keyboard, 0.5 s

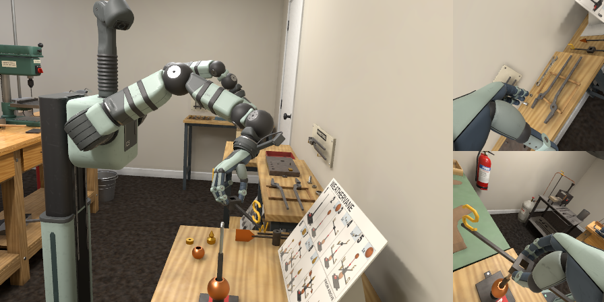R 30 292 770, 14 93 -33, -92 0 -40, 24, tips 13 21 104, 20 58 105, 5 58 105, -9 36 47. L 106 237 1537, -1 100 0, -98 0 22, 81, tips 13 10 103, 18 -89 104, 3 -89 105, -11 -90 102. Base. Camera 582, 1 23 97, 100 -5 0

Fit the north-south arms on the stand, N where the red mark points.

R> a15 s8 e18 x14
